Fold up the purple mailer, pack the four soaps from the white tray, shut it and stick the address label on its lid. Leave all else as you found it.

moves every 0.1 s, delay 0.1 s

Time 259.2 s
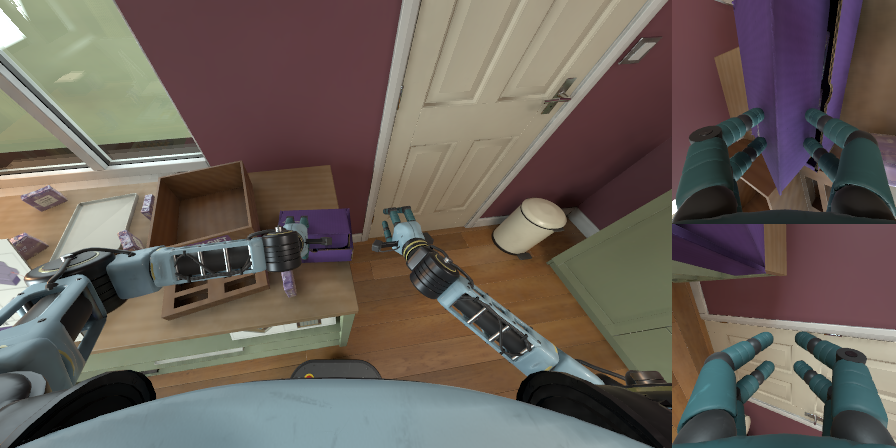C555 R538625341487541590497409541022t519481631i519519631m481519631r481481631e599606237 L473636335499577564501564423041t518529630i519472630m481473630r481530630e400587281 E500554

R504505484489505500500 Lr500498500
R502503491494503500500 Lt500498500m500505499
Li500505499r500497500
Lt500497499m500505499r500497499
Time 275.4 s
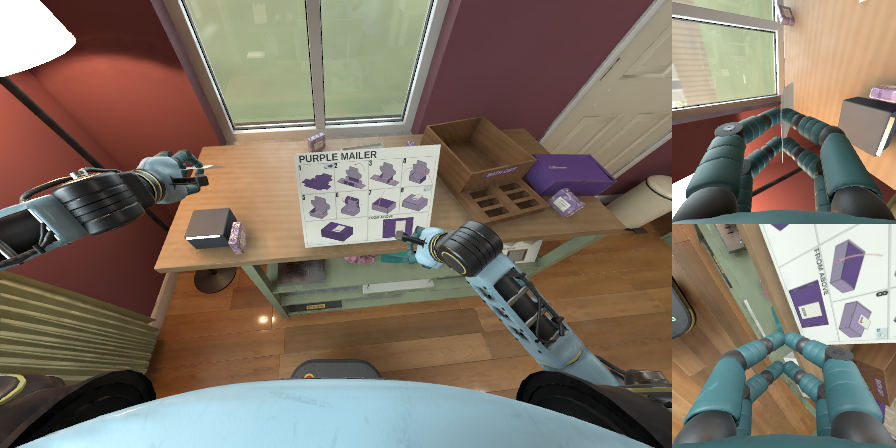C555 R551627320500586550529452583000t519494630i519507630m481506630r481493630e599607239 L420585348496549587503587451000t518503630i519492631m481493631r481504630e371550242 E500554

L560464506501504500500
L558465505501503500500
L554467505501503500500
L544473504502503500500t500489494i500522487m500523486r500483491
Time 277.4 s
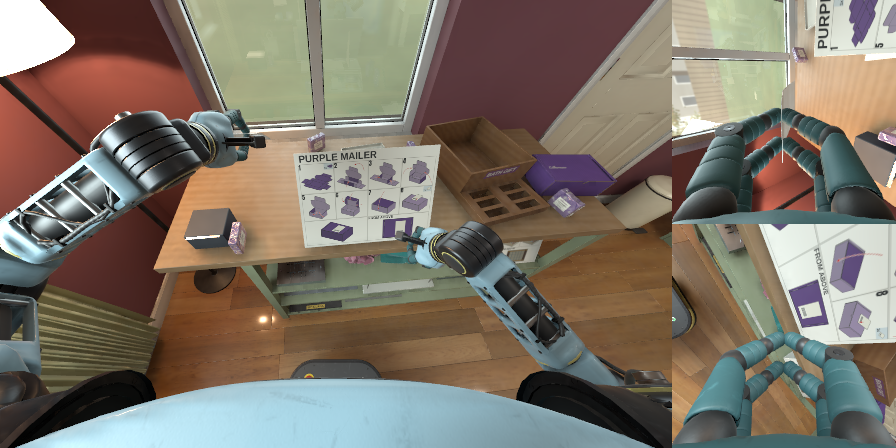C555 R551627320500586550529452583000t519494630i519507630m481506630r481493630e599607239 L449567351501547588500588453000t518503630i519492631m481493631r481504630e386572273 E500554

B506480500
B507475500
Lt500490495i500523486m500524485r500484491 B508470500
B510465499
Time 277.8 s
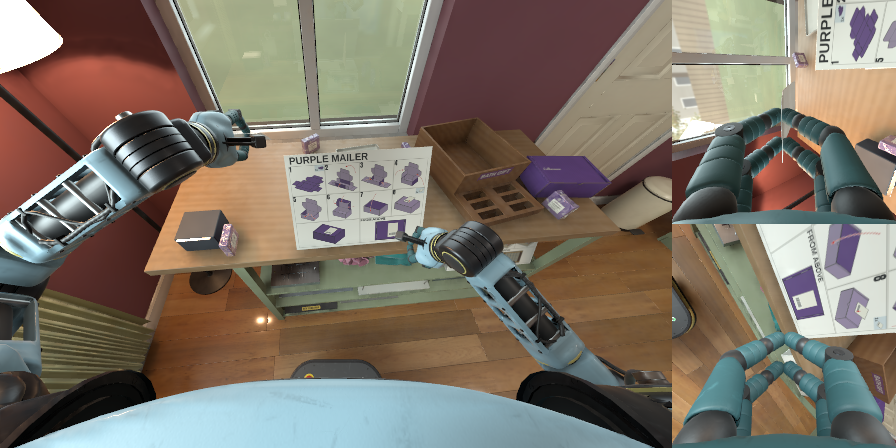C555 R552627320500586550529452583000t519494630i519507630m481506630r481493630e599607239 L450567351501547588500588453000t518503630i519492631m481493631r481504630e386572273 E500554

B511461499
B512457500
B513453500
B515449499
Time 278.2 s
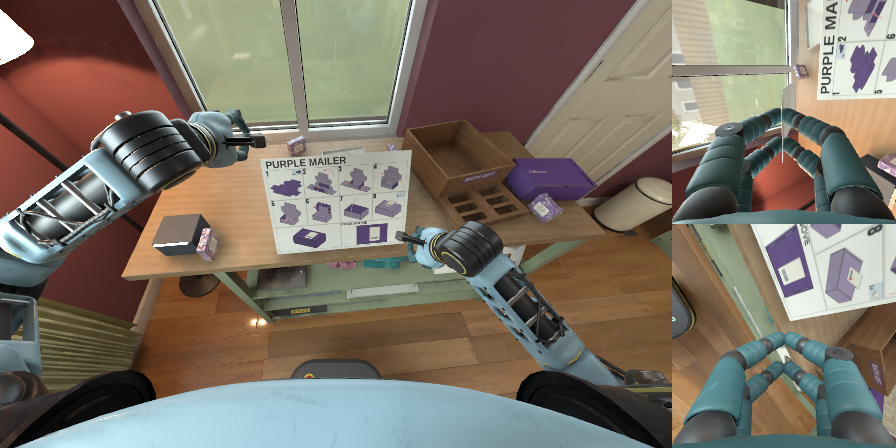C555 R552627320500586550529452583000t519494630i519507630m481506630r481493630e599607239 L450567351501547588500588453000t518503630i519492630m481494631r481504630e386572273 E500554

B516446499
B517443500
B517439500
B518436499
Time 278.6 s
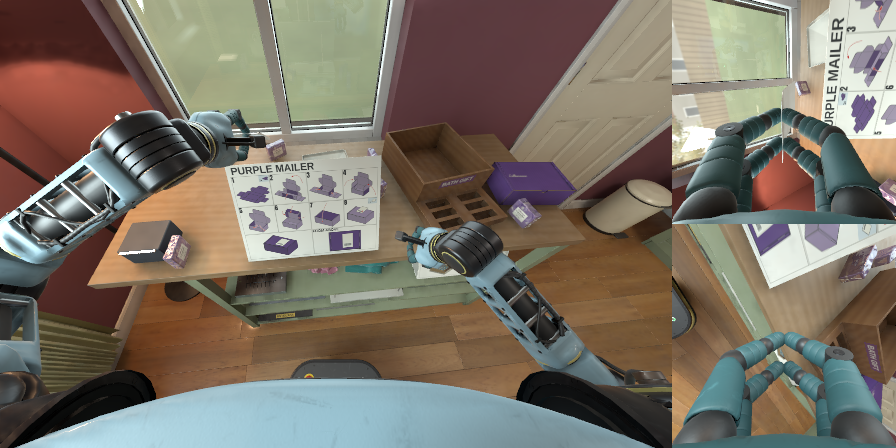C555 R551627320500586550529452583000t519494630i519507630m481506630r481493630e599607239 L449567351501547588500588453000t518503630i519492630m481494631r481504630e385572273 E500554

B519433499
B520432499
B520430500
B521428500
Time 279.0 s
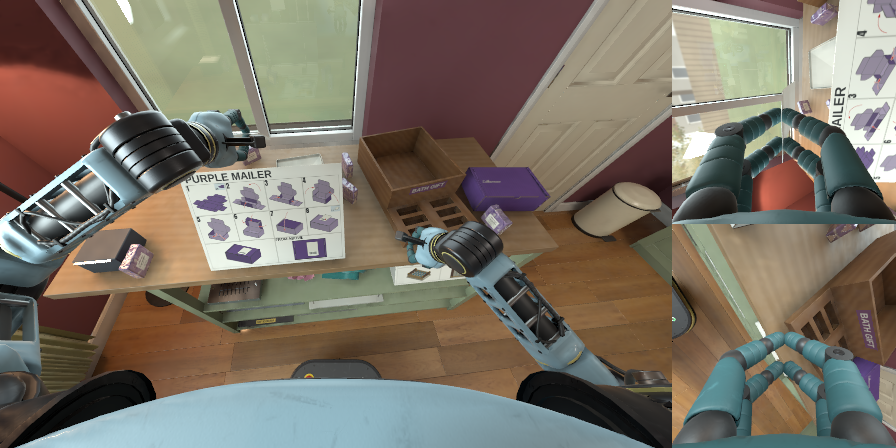C555 R551627320500586550529452583000t519494630i519507630m481506630r481493630e599607239 L449567351501547588500588453000t518503630i519492630m481494631r481504630e385572273 E500554

B521427500
B521426499
B521426499
B521426499
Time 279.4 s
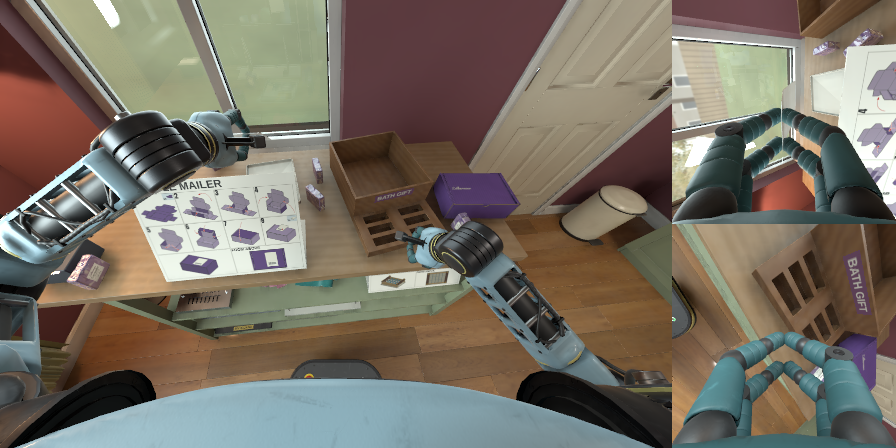C555 R551627320500586550529452583000t519494630i519507630m481506630r481493630e599607239 L449567351501547588500588453000t518503630i519492630m481494631r481504630e385572273 E500554

B521426499
B521427499
B521428500
B521429500
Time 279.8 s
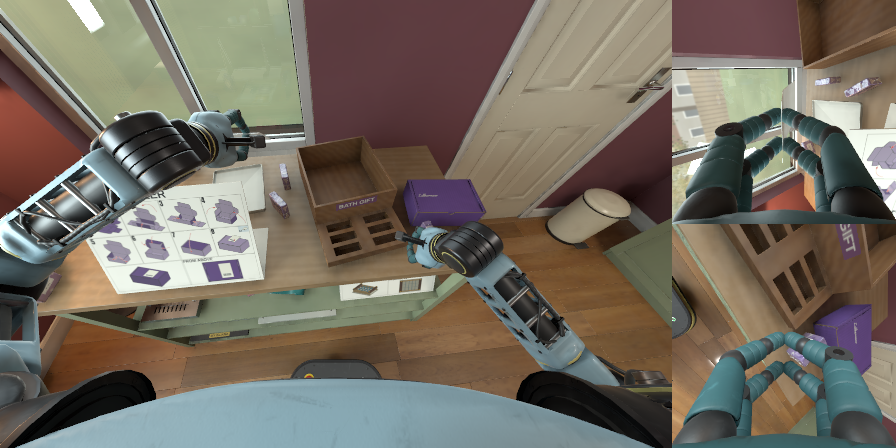C555 R551627320500586550529452583000t519494630i519507630m481506630r481493630e603607240 L449567351501547588500588453000t518503630i519492630m481494631r481504630e389572274 E500554

B520431499
B519433499
B518435499
B518438500
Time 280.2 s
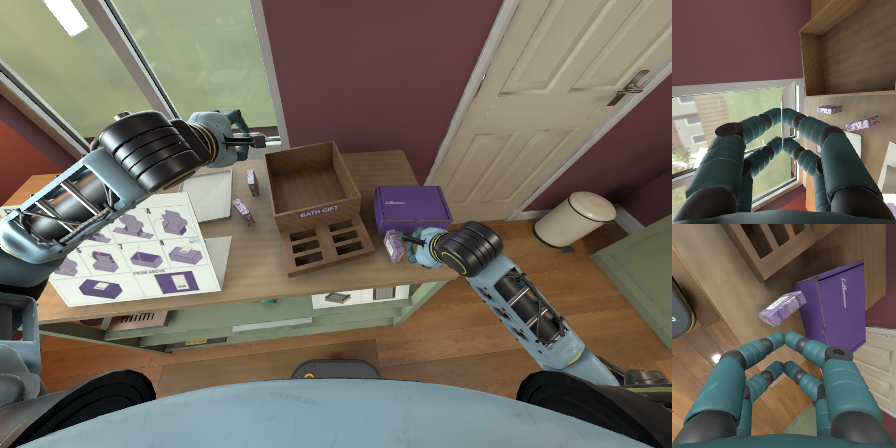C555 R551627320500586550529452583000t519494630i519507630m481506630r481493630e598607239 L449567351501547588500588453000t518503630i519492630m481494631r481504630e385572273 E500554

B517441500
B516444500
B515447499
Lt500490496i500523485r500484492 B514451499
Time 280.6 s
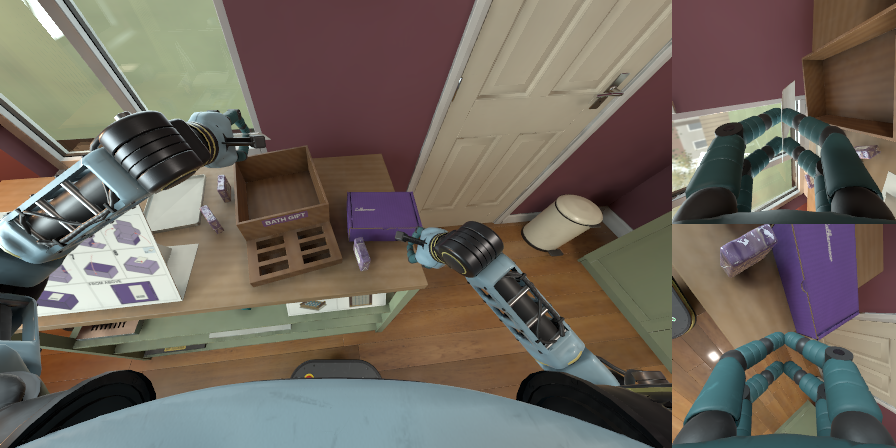C555 R551627320500586550529452583000t519494630i519507630m481506630r481493630e598607239 L449567351501547588500588453000t518503630i519492630m481494631r481504630e385572273 E500554

B513456500
B512460500
B510464500
B509469499
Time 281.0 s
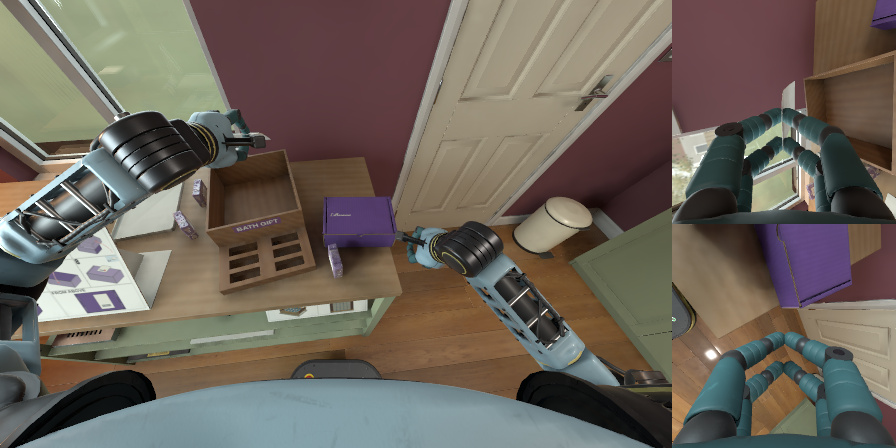C555 R551627320500586550530452583000t519494630i519507630m481506630r481493630e598607239 L449567351501547588500588453000t518504631i519493630m481494631r481505630e384572273 E500554

B507474500
B506478500
B505483500
B504489500
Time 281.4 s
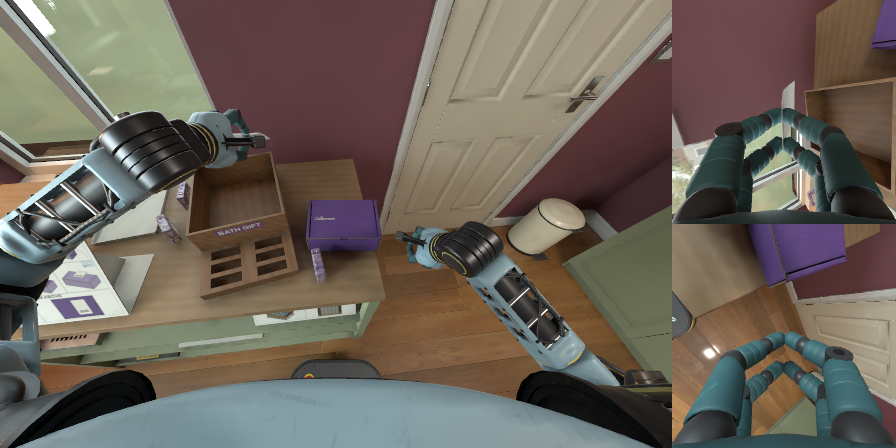C555 R551627320500586550530452583000t519494630i519507630m481506630r481493630e599607239 L449567350501547588500588453000t518504631i519493630m481494631r481505630e385572273 E500554

B502494500
L497500499
hold
hold
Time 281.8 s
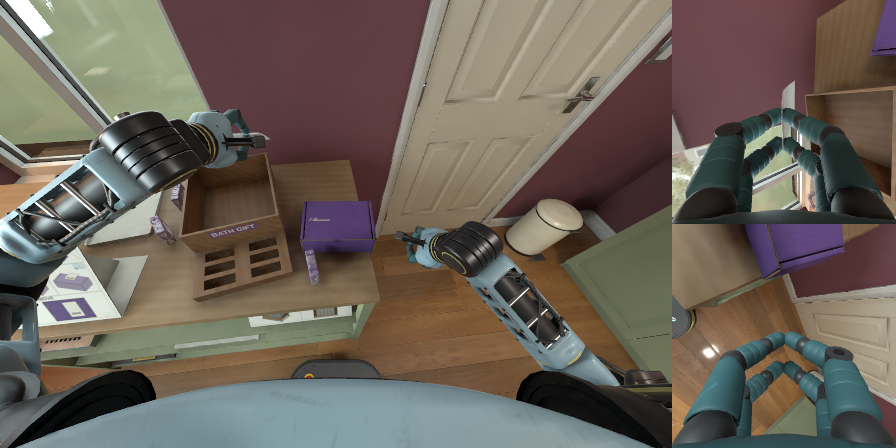C555 R551627320500586550529452583000t519494630i519507630m481506630r481493630e598607239 L449567351501547588500588453000t518504631i519493630m481494631r481505630e385572273 E500554

hold
hold
L509506499
L517514499
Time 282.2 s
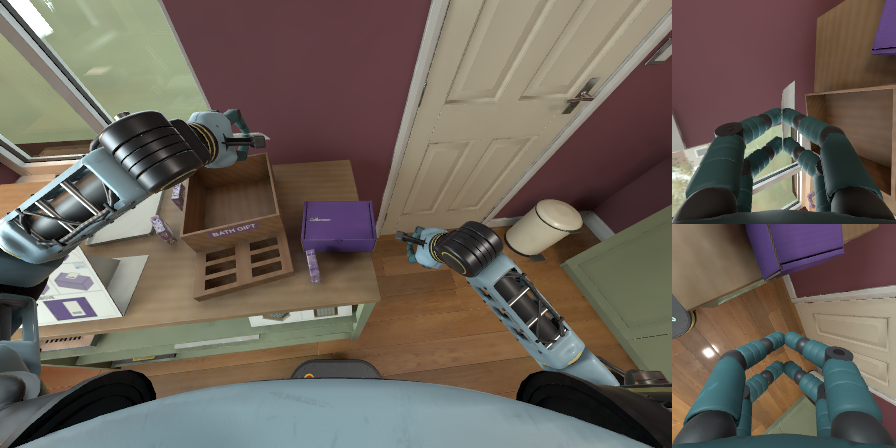C555 R551627320500586550529452583000t519494630i519507630m481506630r481493630e599607239 L449567351501547588500588453000t518504631i519493630m481494631r481505630e385572273 E500554

L530526499
L540534500
L547540500
L550542499
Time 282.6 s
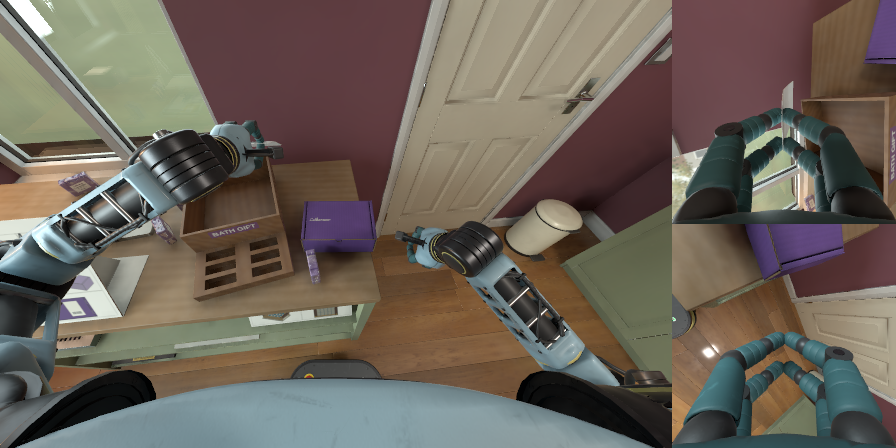C555 R551627320500586550529452583000t519494630i519507630m481506630r481493630e599607239 L457574351501547588500588453000t518504631i519493630m481494631r481505630e390577277 E500554

L551543499
R500499500 L552543498e540524516
R498497509497500500500 L552544499e541522514
R496494522493500500500 L551544499e541521511
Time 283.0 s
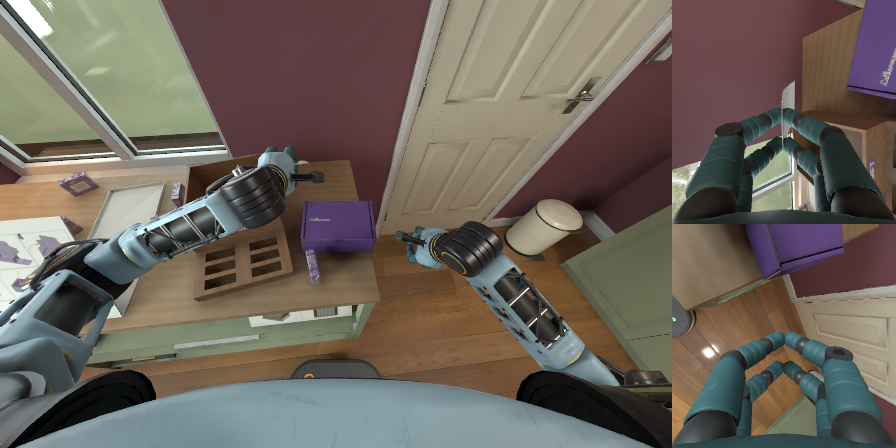C555 R551627320500586550529452583000t519494630i519507630m481506630r481493630e598607239 L473588351501547588500588453000t518504631i519493630m481494631r481505630e403586283 E500554

R493490539487500500500 L551545499e542521508
R490486552483500500500 L550545500e543519506
R488483560480500500500 L549545500e543517504
R485482563479500500500 L546544499e542516502
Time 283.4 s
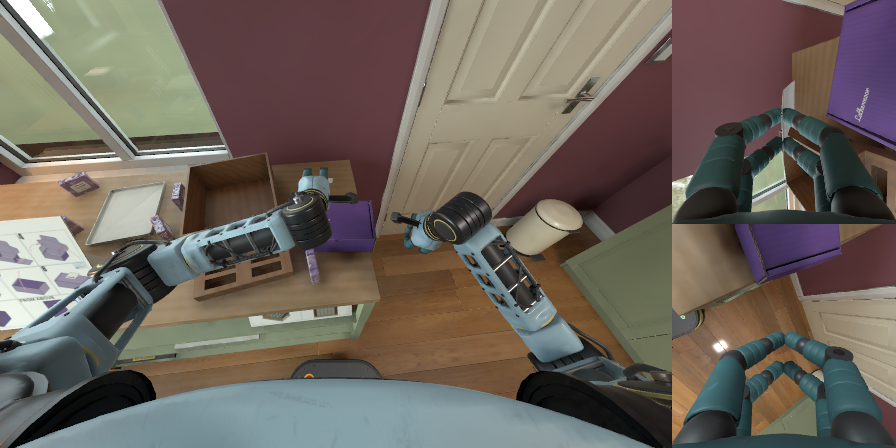C555 R550625330501592540530462587000t519494630i519507630m481506630r481493630e592608255 L490602351500547588500588453000t518504631i519493630m481494631r481505630e416593287 E500554

R479482563479499501500 L541542498e537514499
R472483560481499501500 L533540498e531512497
R462487553485499501500 L522538498r500485493e521510495
R452493544490500500500 L512537497
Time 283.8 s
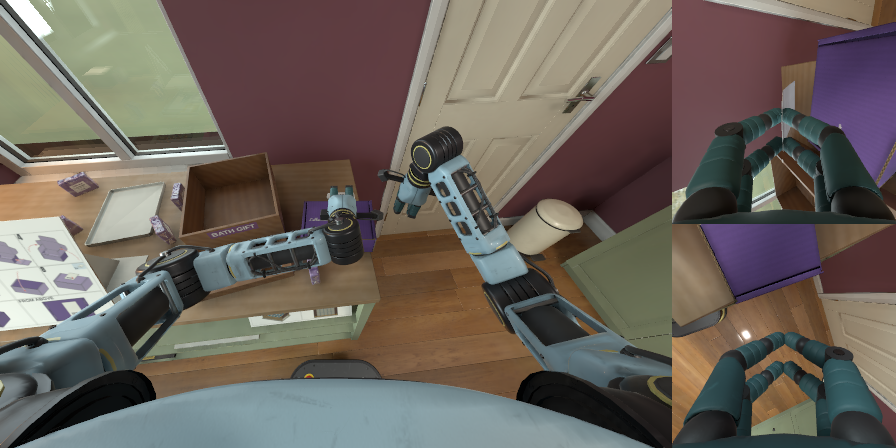C555 R544620350500599516530484594000t519494630i519507630m481506630r481493630e577599281 L504616351500546589500589454000t518504631i519493630m481494631r481505630e429597286 E500554

R444500533495500500500 L504534495
R438507524 L500533491
R438518515 L499530488
R441528510 L499528486
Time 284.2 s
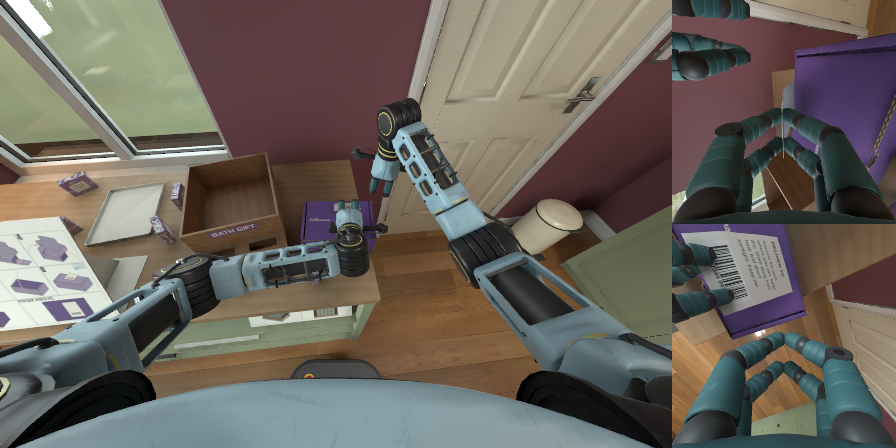C555 R528619363500600506529495595000t519494630i519507630m481506630r481493630e560587294 L507628350501547588500588453000t518504631i519493630m481494631r481505630e432601284 E500554

R450538505 L500525487
R459543502 L500521489
R474544499 L500514492
R486541498
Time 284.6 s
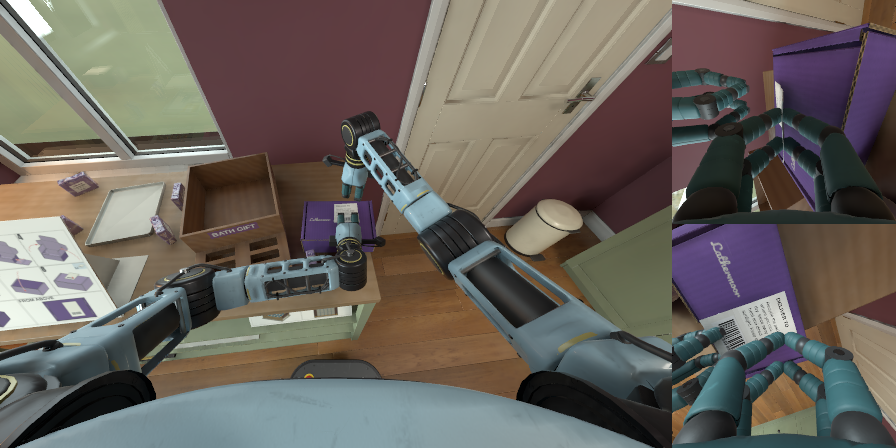C555 R511629366500600506529494595000t519494630i519507630m481506630r481493630e547583295 L507637346501547588500588453000t518504631i519493630m481494631r481505630e433604280 E500554

R495533498
R499525498
R500518498
R500514498
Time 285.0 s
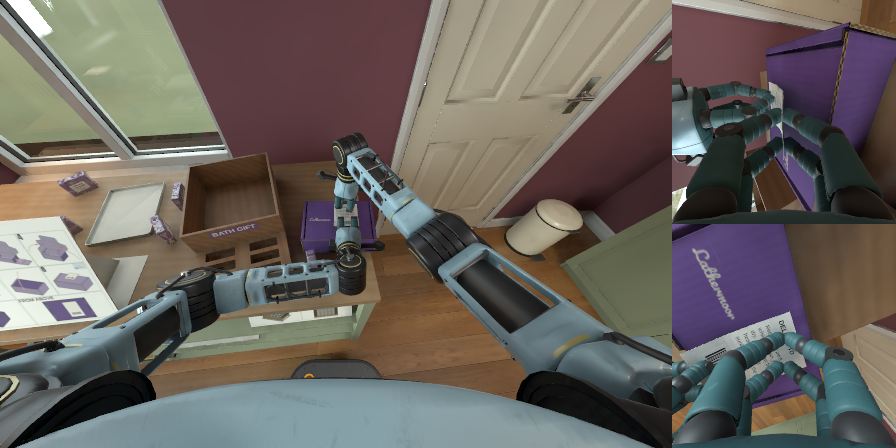C555 R507641366500600507529494595000t519494630i519507630m481506630r481493630e543583294 L507639345501547588500588453000t518504631i519493630m481494631r481505630e433604280 E500554

R500512499501500500500
Rt500506497i500488495m500489495r500510496
Rt500512494i500480490m500481490r500518491
Rt500513493i500478488m500478488r500520489
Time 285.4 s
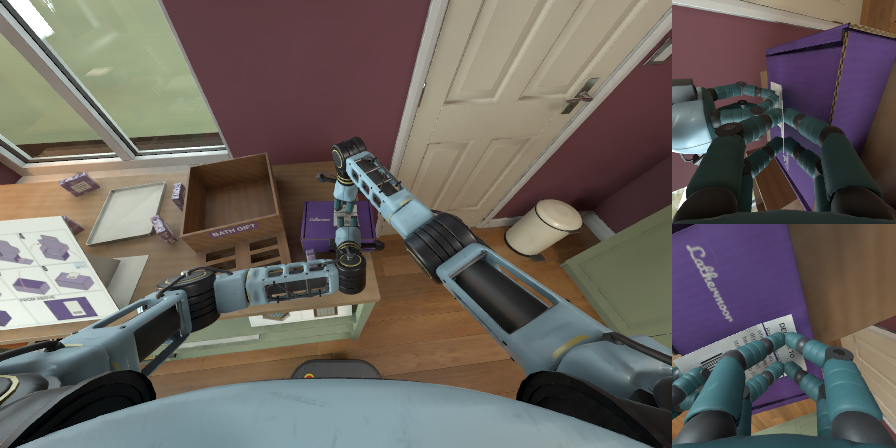C555 R507642367500600508529493595000t518495630i519507630m481506630r481494629e542583295 L507639346501547589500589453000t518504631i519493630m481494631r481505630e432604281 E500554

Rt500513494m500479489r500520490 Lt500488494i500521487m500524485
Rm500479489
R501510499t500514494i500479489r500520490 L500498500t500494497i500511494m500513493r500492496
L500496501t500501500i500501500m500500499r500501500e500496504
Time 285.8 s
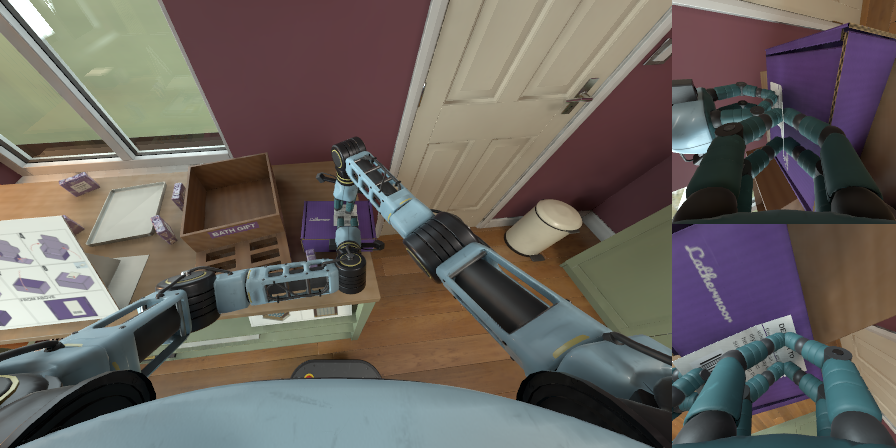C555 R507642367500600508529492595000t518496629i519506630m481505629r481495629e542583296 L507639346501547588500588453000t518504631i519493630m481494631r481505630e433604281 E500554

Rm500478489r500521490 L500494502t500502500i500498500m500498500r500502500
Ri500477488 L500494502t500504500i500496500m500496500r500504500
Rt500514493 L500495501t500512500i500489500m500489500r500511500
Rr500521489 L500497499t500515499i500488501r500514500
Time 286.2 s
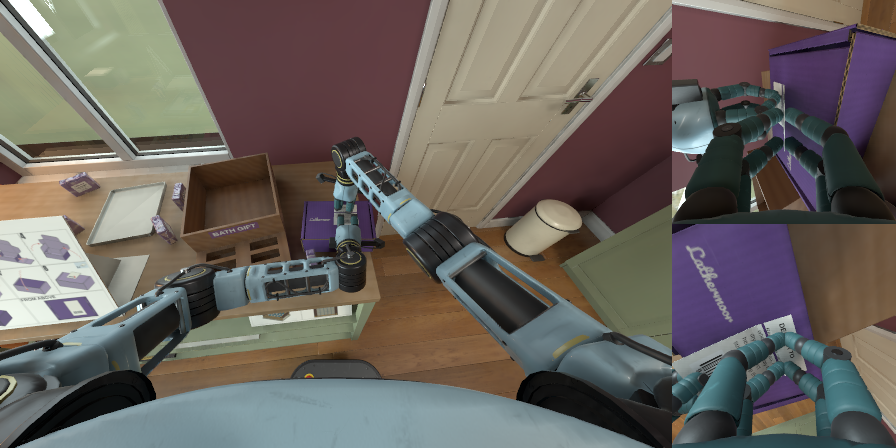C555 R507642367500600508529492595000t518496630i519506630m481505630r481495629e542583296 L507638347501547588500588453000t518507631i519491630m481492631r481507631e432604282 E500554

L500498497t500514499i500493501r500514500
L500499495t500508498r500510499
L500499493r500506499
Rm500478488 L500499492t500496499i500505499m500505499r500494498
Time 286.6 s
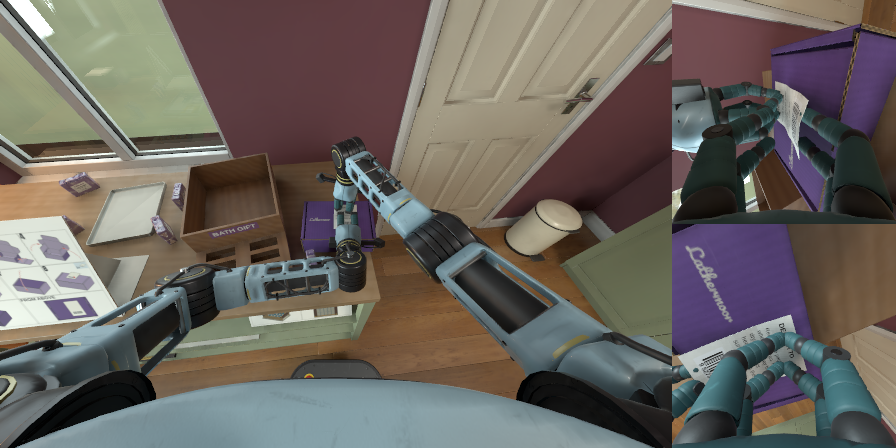C555 R507642367500600508529493595000t518496630i519506630m481505630r481495630e542583295 L507637347501546589500589454027t518525631i519482631m481482631r481524631e432603282 E500554

L500499491t500488497i500513495m500514495r500482495
L500499490t500483495i500520491m500521491r500474491
L501499489t500485495i500518491m500519491r500477490
L501499488t500491498i500509497m500509497r500485494
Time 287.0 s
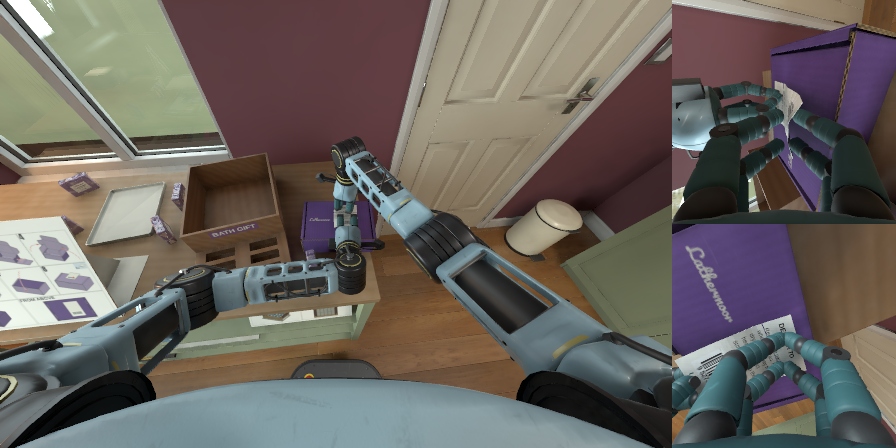C555 R507642367500600507529493595000t518496630i519506630m481505630r481495630e542583295 L507637345501546589500589454002t518514629i519496626m481496626r481511629e432604281 E500554

L501498488499500500500t500495500i500500502m500502501r500492497
L501497487t500498500i500496503m500499502r500496498
L501497488t501500500i500495503m500497502r500498499
L501498488t501498500i500497503m500499502r500496499
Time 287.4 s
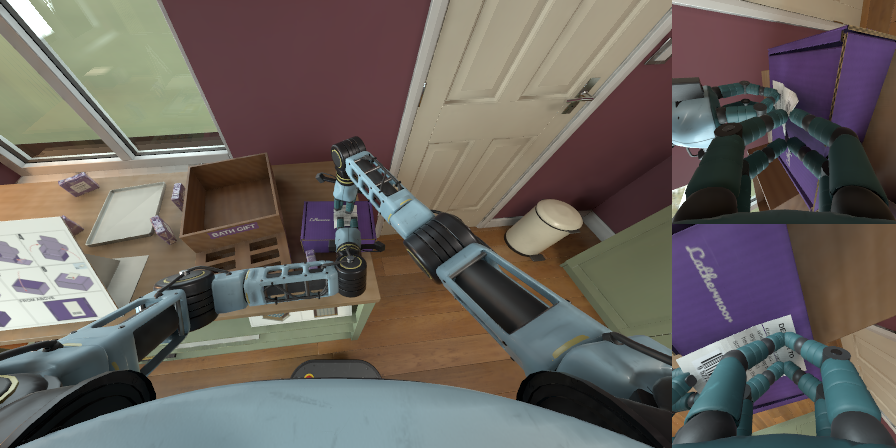C555 R507642367500600507529493595000t518496630i519506630m481505630r481495630e542583295 L507637344501546589500589454001t518513630i519496627m481496628r481511630e432604280 E500554

L501498487t501498500i500497502m500498502r500497499
L501498487m500498501
L501498488t500497499i500499501m500499501
L499498491t500506501i500489502m500487502r500507500
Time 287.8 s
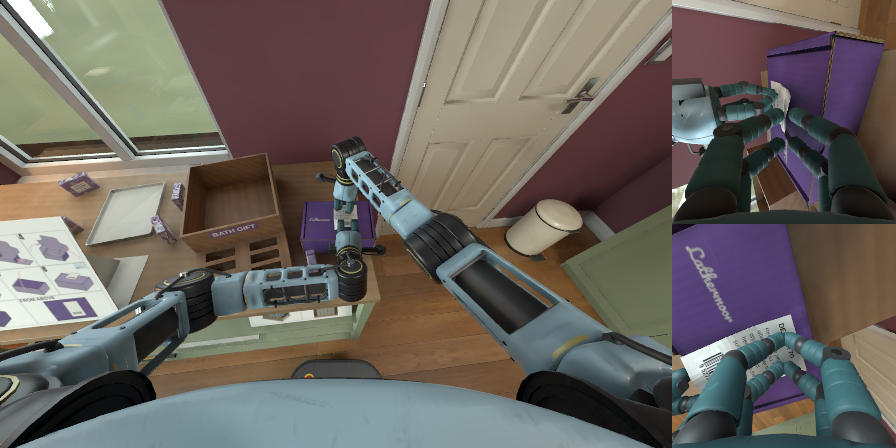C555 R507642367500600508529492595000t518496630i519506631m481505630r481495630e542583295 L507637341501547588500589453004t519512631i519492629m481493629r481511631e432605280 E500554

Lt500507501
Lt500506500m500490501r500508501
hold
L501500500
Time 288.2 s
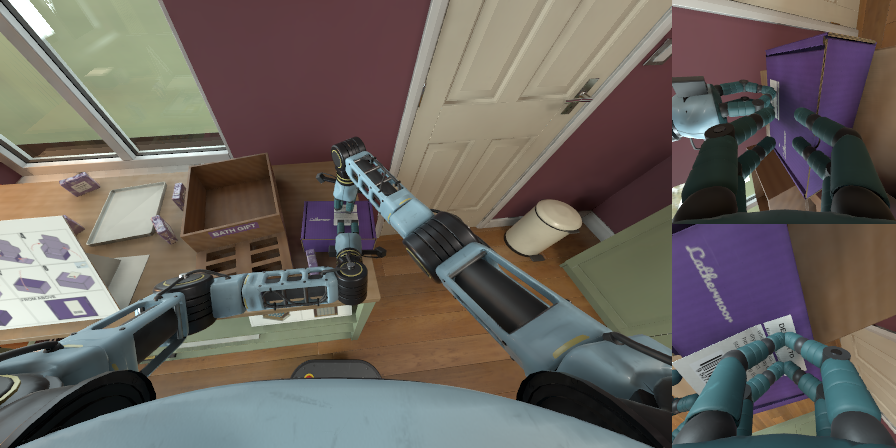C555 R507642368500600508529492595000t518496630i519506631m481505630r481495630e542583296 L507637340501547588500588453020t519518631i519482631m481482631r481518631e431605280 E500554

hold
hold
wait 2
L499501502
L499501503
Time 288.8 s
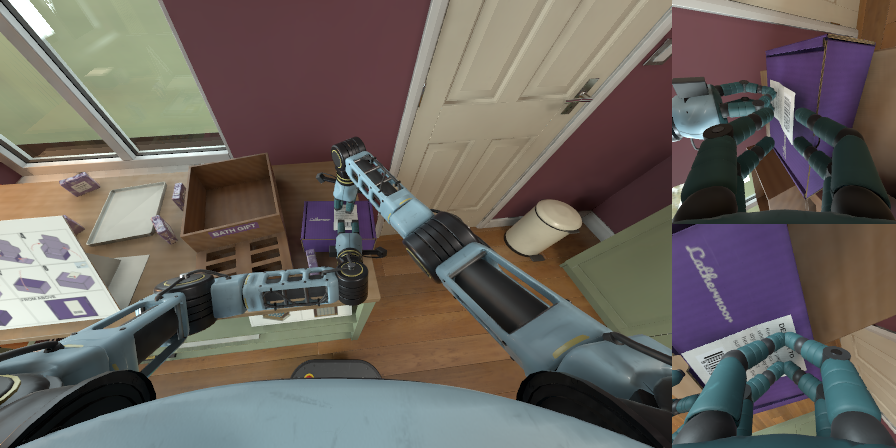C555 R507642368500600508529492595000t518496630i519506631m481505630r481495630e542583296 L507637340501547588500588453021t519519631i519482631m481481631r481519631e432605280 E500554

hold
L500501502
hold
hold
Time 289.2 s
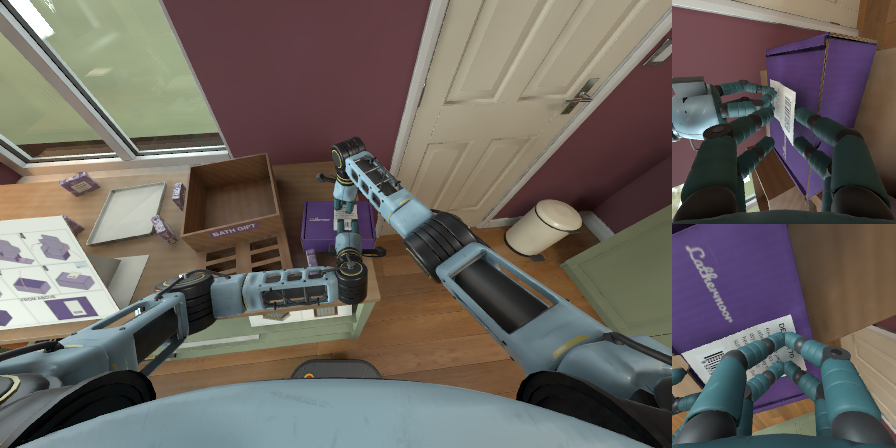C555 R507642368500600508529492595000t518496630i519506631m481505630r481495630e542583296 L507637341501547588500588453021t519519631i519481631m481481631r481519631e431605280 E500554

R501501499 L493495496
R501492498499501501500t500514493i500478488 L485489491
R501486494499505501500t500507496i500486492m500486492r500513493 L471481487e469495498
R501481488499510501500t500495500i500501498m500501498r500498499 L460475484t500506500i500494500m500494500r500506500e459491497
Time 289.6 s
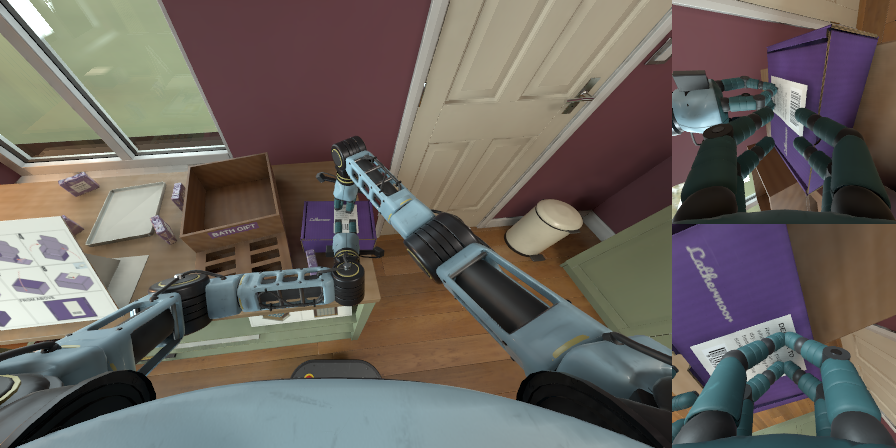C555 R507642366500600507530493595000t518496630i519506631m481505631r481495630e542583294 L504635338501547588500588453021t519519631i519481631m481481631r481519631e429605279 E500554

R501482481498516501500t500486501i500511500m500512500r500488501 L451470484t500512500i500488500m500488500r500512500e451486495
R501488476497520501500t500487501i500513501m500513501r500487501 L446469487e447482492
R501492475496522501500 L442471493e445478488
R501496476495523501500 L441473497e444474485
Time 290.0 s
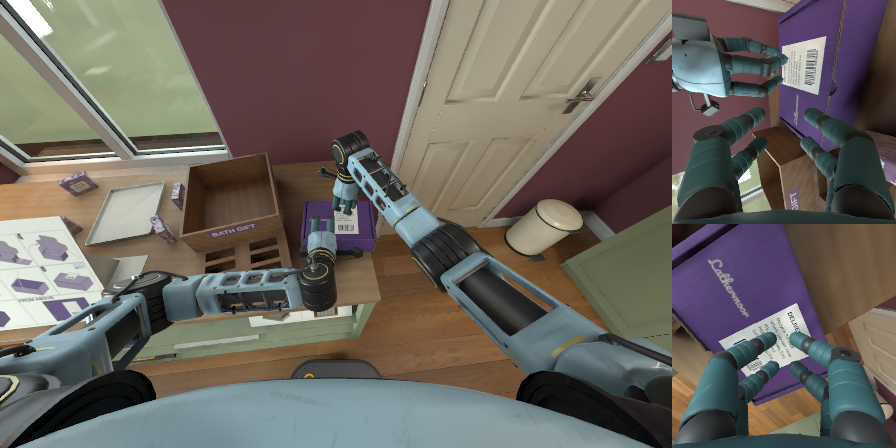C555 R507636361500600505546495589016t518483631i519515631m481515631r481485631e546588293 L489625334502547588500588453042t519529631i519472632m481472631r481529632e415601277 E500554

R502499478495521500500i500502500 L442475499e446471482
R501504481496518500500 L447478499e451470480
R501513486498512500500 L457482499e462473482
R501522492 L469487499
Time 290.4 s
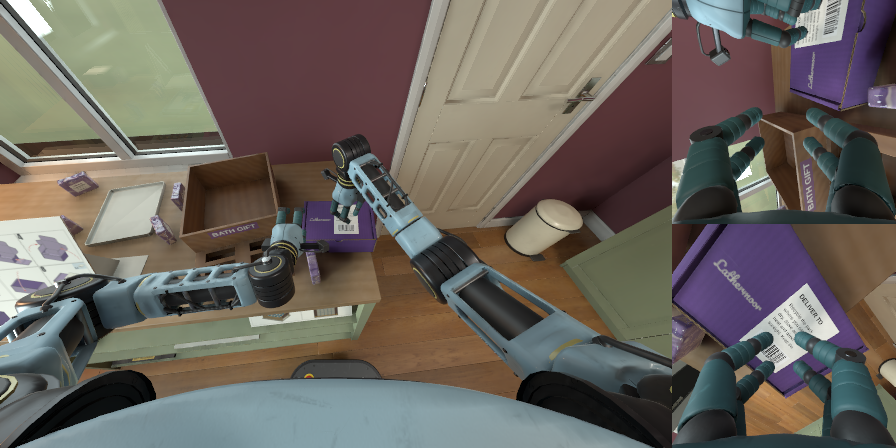C555 R508636354500600501565499576021t518481631i519519631m481518631r481481631e547593289 L471618334501547588500588453045t519531631i519470631m481470631r481531631e397592272 E500554

R501524496 L482493499
R501520498
R501513499
R501506498 L501499499
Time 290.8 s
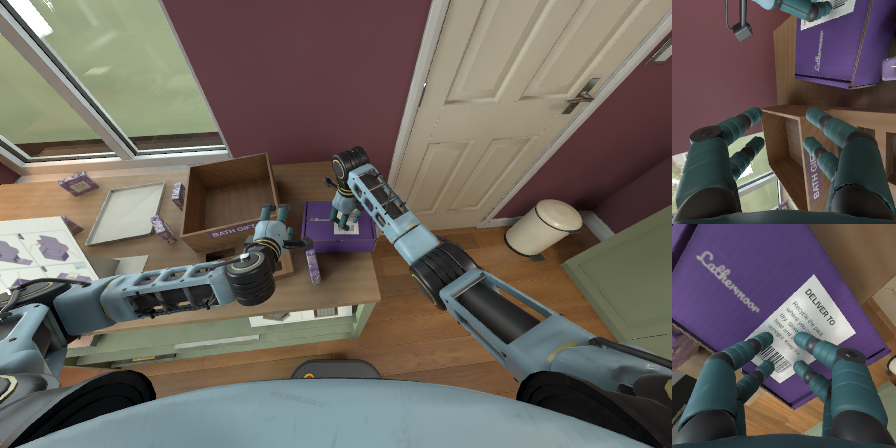C555 R508642353500600500568500574021t518481631i519518631m481518631r481481631e547595287 L465616334501547588500588453045t519531631i519470631m481470631r481531631e390587268 E500554

R501496499
R503483499t500493500i500507501m500507500r500494500
R510468497t500486500i500514501m500514500r500489500
R521457493t500489500i500512500m500511500
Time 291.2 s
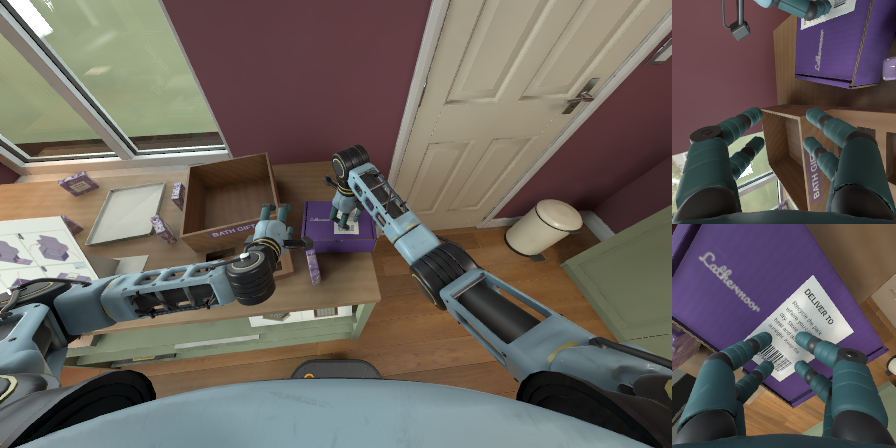C555 R508640353500600501568500574027t518478631i519521631m481522631r481479631e547595287 L465616334501547588500588453045t519531631i519470631m481470631r481531631e390587268 E500554

R538459488t500495500i500506500m500506500e529505500
R553465485e543507498
R563471484e562500500
R567473483e574490500
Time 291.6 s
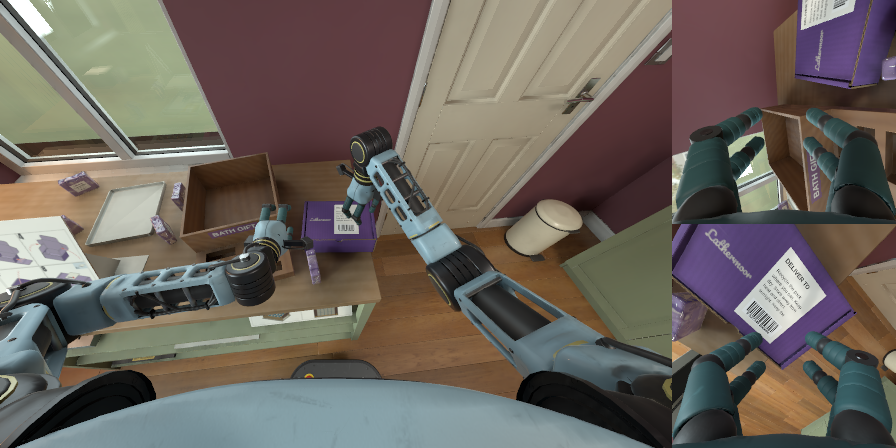C555 R520628350500600501568499574044t518470631i519530631m481530631r481470631e555597287 L465615334501547588500588453045t519531631i519470631m481470631r481531631e390587268 E500554

R567475482e576483498
R563477482e569480494
R551481484e553482492
R538485488e536486493
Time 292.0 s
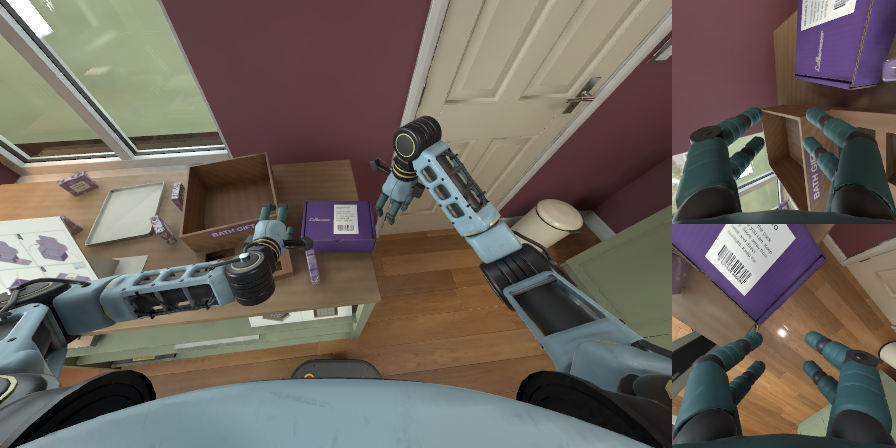C555 R540620345500600501568499574044t518470631i519530631m481530631r481470631e578594286 L465615334501547588500588453045t519531631i519470631m481470631r481531631e390587268 E500554

R522491493e520491496
R511495497
R504498498499500500500
R501499499
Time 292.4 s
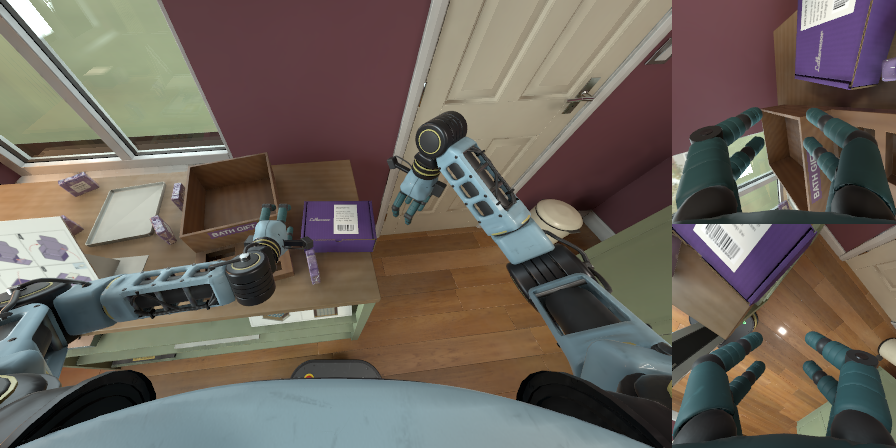C555 R547617343500600501567500574044t518470631i519530631m481530631r481470631e587590284 L465615334501547588500588453045t519531631i519470631m481470631r481531631e390587268 E500554

hold
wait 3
L500499498
hold
L500499497
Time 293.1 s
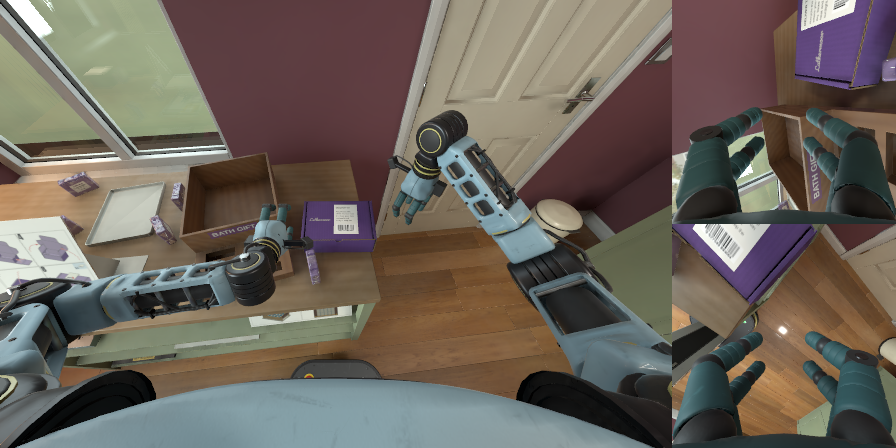C555 R547617343500600500568500574044t518470631i519530631m481530631r481470631e587590284 L465615334501547588500588453045t519531631i519470631m481470631r481531631e390587268 E500554

hold
hold
hold
hold
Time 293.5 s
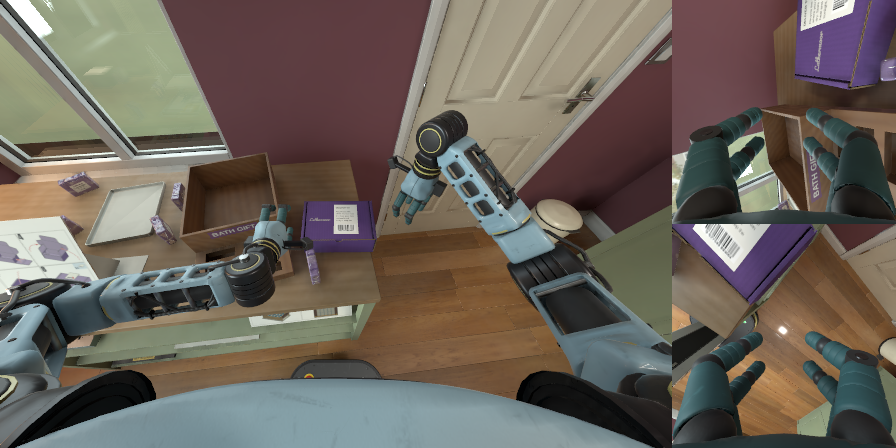C555 R547617343500600500568500574044t518470631i519530631m481530631r481470631e587590284 L465615333501547588500588453045t519531631i519470631m481470631r481531631e390587268 E500554

hold
hold
hold
hold
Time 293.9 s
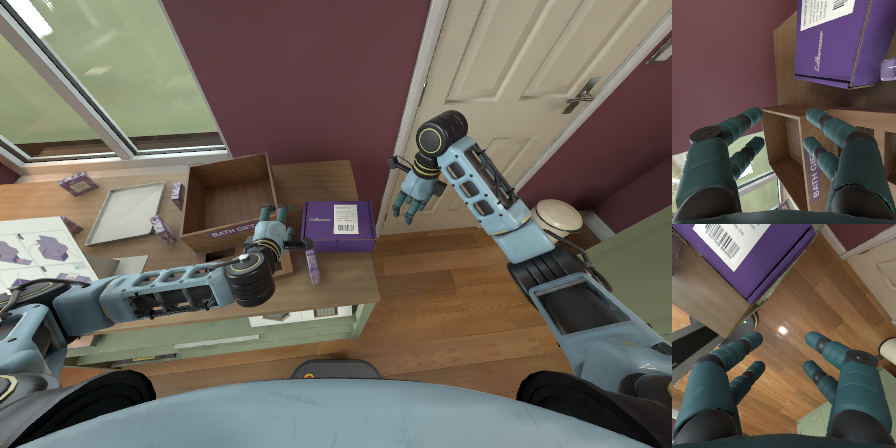C555 R547617343500600500568500574044t518470631i519530631m481530631r481470631e587590284 L465615333501547588500588453045t519531631i519470631m481470631r481531631e390587268 E500554

hold
hold
hold
hold
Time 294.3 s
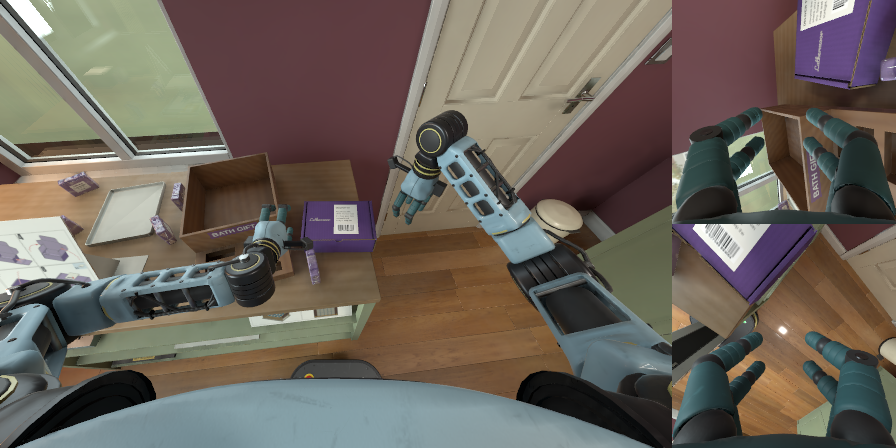C555 R547617343500600500568500574044t518470631i519530631m481530631r481470631e587590284 L465615333501547588500588453045t519531631i519470631m481470631r481531631e390587268 E500554

done
